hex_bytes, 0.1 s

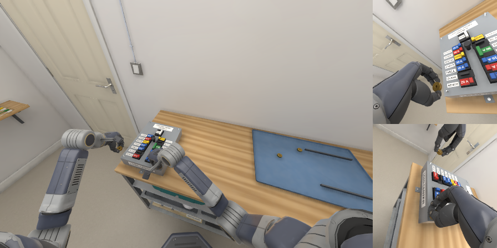R -143 587 314, -1 100 0, -74 -1 67, 0, tips 24 45 119, 24 52 125, 1 59 126, -10 43 56, -22 41 51. L -344 529 383, 0 100 0, 5 0 -100, 17, tips 14 -31 124, 24 -64 125, 7 -64 125, -10 -43 56, -22 -42 51. Base. Head -3 43. Camera 672, 0 68 73, 100 0 0

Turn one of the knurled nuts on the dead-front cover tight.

800800800800800800FFF80080080080080080080180D806800800800800800800800800800800800800F9B812802801800800800800800800800800800800800800800800800800800
